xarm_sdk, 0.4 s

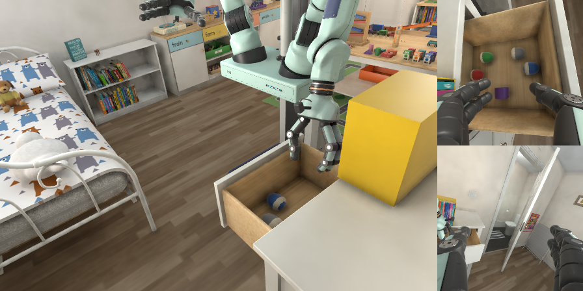R 562 74 523, 61 79 -7, 77 -57 29, 152, tips 0 -92 177, 15 90 178, -15 90 178. L 477 557 175, 38 17 -91, 1 -98 -17, 76, tips 0 50 177, 15 -48 178, -15 -48 178. Camera 1003 950 681, -43 -70 -56, -80 59 -12
right.set_servo_cartesian([561.9, 74.0, 522.5, 103.5, -72.5, 129.6])
right.set_gripper_position(850)
right.move_thumb(0.0, -91.7, 176.7)
right.move_index(15.2, 90.1, 178.2)
right.move_middle(-15.2, 90.1, 178.2)
left.set_servo_cartesian([476.7, 557.3, 175.2, -169.1, -21.9, -3.4])
left.set_gripper_position(421)
left.move_thumb(0.0, 49.9, 176.5)
left.move_index(15.2, -48.1, 178.3)
left.move_middle(-15.2, -48.1, 178.3)

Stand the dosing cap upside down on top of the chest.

right.set_servo_cartesian([561.9, 74.3, 522.6, 103.5, -72.5, 129.7])
left.set_servo_cartesian([478.5, 559.4, 158.4, -169.8, -15.9, -2.2])
left.set_gripper_position(422)
left.move_thumb(0.0, 50.3, 177.0)
left.move_index(15.2, -48.2, 178.3)
left.move_middle(-15.2, -48.2, 178.3)
